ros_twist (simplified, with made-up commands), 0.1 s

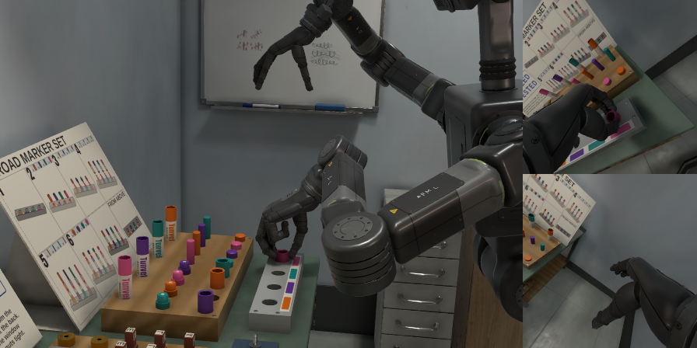R 459 -270 293, 0 0 -100, 100 0 0, 96, tips 15 -12 123, 21 106 124, 4 106 125, -13 107 122, -28 104 102. L 437 64 9, 1 1 -100, -100 6 -1, 19, tips 14 -28 124, 24 -62 126, 6 -63 125, -10 -43 56, -22 -42 51. Base. Camera 393 1323 481, 7 -97 -24, -100 -8 3

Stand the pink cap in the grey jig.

right_twist: {linear: {x: 0.000, y: 0.000, z: 0.000}, angular: {x: 0.00, y: 0.00, z: 0.00}}
right_gripper: {position: 0.096}
right_thumb: {thumb_x: 0.000, thumb_y: 0.000, thumb_z: 0.000}
right_index: {index_x: 0.000, index_y: 0.000, index_z: 0.000}
right_middle: {middle_x: 0.000, middle_y: 0.000, middle_z: 0.000}
right_ring: {ring_x: 0.000, ring_y: 0.000, ring_z: 0.000}
right_little: {little_x: 0.000, little_y: 0.000, little_z: 0.000}
left_twist: {linear: {x: 0.005, y: 0.009, z: 0.071}, angular: {x: 0.00, y: 0.00, z: 0.00}}
left_gripper: {position: 0.022}
left_thumb: {thumb_x: -0.001, thumb_y: 0.013, thumb_z: 0.001}
left_index: {index_x: 0.000, index_y: -0.021, index_z: 0.001}
left_middle: {middle_x: 0.000, middle_y: -0.020, middle_z: 0.002}
left_ring: {ring_x: 0.000, ring_y: 0.000, ring_z: 0.000}
left_little: {little_x: 0.000, little_y: 0.000, little_z: 0.000}
cmd_vel: {linear: {x: 0.000, y: 0.000}, angular: {z: 0.00}}
